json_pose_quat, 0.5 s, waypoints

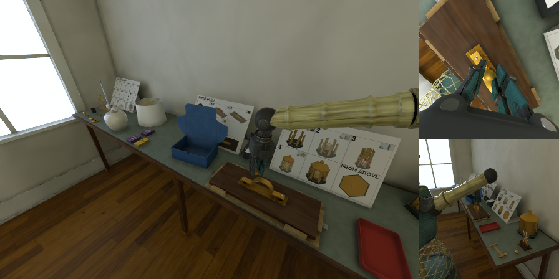R 646 -237 883, 1 0 -100, 2 -100 0, 23. Camera 140 -6 1349, 85 -5 -52, -6 -100 0
{"arm": {"position": [0.646, -0.237, 0.883], "rotation": [0.001, -1.000, -0.011, -0.004], "gripper": 0.023}}

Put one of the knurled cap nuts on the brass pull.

{"arm": {"position": [0.656, -0.199, 0.857], "rotation": [-0.003, -1.000, -0.009, -0.004], "gripper": 0.012}}
